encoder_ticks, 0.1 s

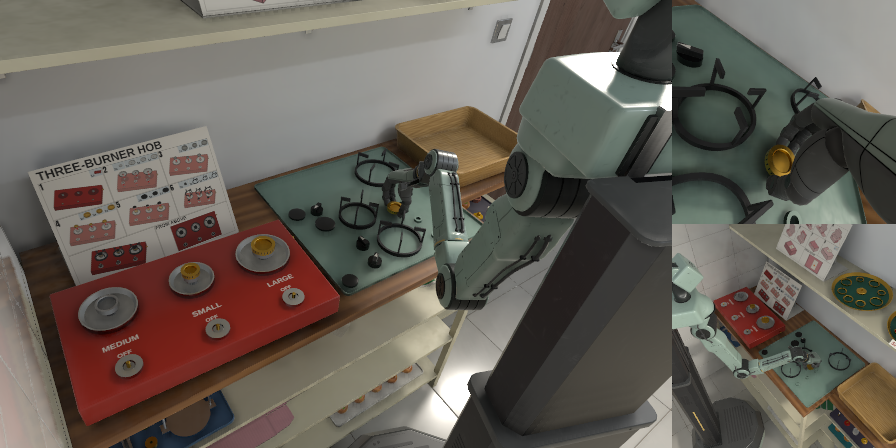R joints 10 13 100 13 -79 -20, 648 -39 29, 0 0 -100, 98 20 0, 43, tips 20 25 148, 31 87 150, 8 87 149, -13 48 75. Torso joints 679. Base. Camera -385 467 909, 72 -23 -65, -22 -97 9
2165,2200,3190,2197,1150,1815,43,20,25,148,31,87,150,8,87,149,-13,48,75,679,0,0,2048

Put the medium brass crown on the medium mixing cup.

2155,2212,3236,2189,1095,1837,28,20,35,147,30,80,149,8,81,148,-13,48,72,679,0,0,2048
